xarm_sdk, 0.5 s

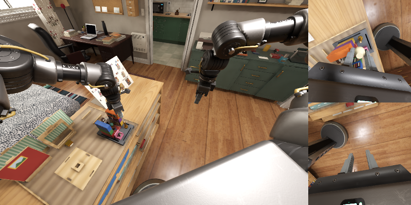R 420 -361 321, 0 0 -100, 76 -65 0, 37. L 549 51 195, 0 0 -100, -97 -22 0, 30. Base. Head -18 48. Camera 124 -26 719, 64 -21 -74, -31 -95 0
right.set_servo_cartesian([420.1, -360.5, 320.6, 179.9, -0.2, 49.6])
right.set_gripper_position(282)
left.set_servo_cartesian([548.5, 51.5, 195.3, 179.7, 0.0, -77.1])
left.set_gripper_position(235)
base.move(0.0, 0.0, 0.0)
head.move(-18.3, 48.0)

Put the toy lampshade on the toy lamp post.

right.set_servo_cartesian([420.4, -359.8, 320.6, 179.9, -0.2, 49.6])
left.set_servo_cartesian([546.6, 46.1, 131.0, 179.7, 0.0, -80.6])
left.set_gripper_position(3)
head.move(-18.2, 48.0)
